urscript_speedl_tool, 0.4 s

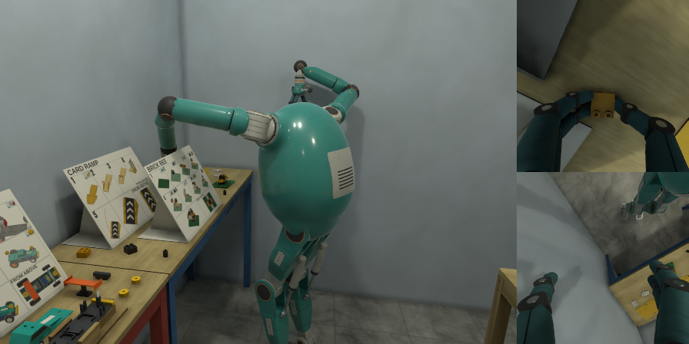R 222 187 2027, -1 100 -1, -65 -1 -76, 126, tips 0 -75 146, 12 74 147, -12 74 147. L -399 551 1609, -1 100 0, -31 0 95, 26, tips 0 22 145, 12 -21 146, -12 -21 146. Base. Camera 568, 0 26 97, 100 -2 0

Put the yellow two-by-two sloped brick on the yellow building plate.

speedl(in_tool([0.000, 0.000, 0.000, 0.00, 0.00, 0.00]), a=5) # right
rq_move(0) # right
set_thumb([0.000, 0.000, 0.000]) # right
set_index([0.000, 0.000, 0.000]) # right
set_middle([0.000, 0.000, 0.000]) # right
speedl(in_tool([0.001, 0.001, -0.047, 0.00, 0.00, 0.00]), a=5) # left
rq_move(232) # left
set_thumb([0.000, 0.003, 0.001]) # left
set_index([0.000, 0.000, 0.000]) # left
set_middle([0.000, 0.000, 0.000]) # left
set_base([0.000, 0.000, 0.000])
